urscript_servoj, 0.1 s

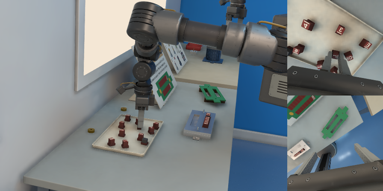R joints -35 140 50 110 -76 37 150, 466 -341 332, 0 0 -100, 0 -100 0, 110. L joints 99 27 -124 96 -60 5 15, 535 237 27, -1 0 -100, 59 -81 0, 19. Torso joints 765. Camera -222 1287 561, 55 -77 -31, -80 -60 7
servoj([-0.6129, 2.4468, 0.8648, 1.9218, -1.3280, 0.6421, 2.6191]) # right
rq_move(0) # right
servoj([1.7241, 0.4656, -2.1589, 1.6786, -1.0416, 0.0888, 0.2554]) # left
rq_move(210) # left
set_torso([0.765])

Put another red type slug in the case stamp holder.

servoj([1.7255, 0.4667, -2.1583, 1.6818, -1.0422, 0.0880, 0.2571]) # left
rq_move(232) # left
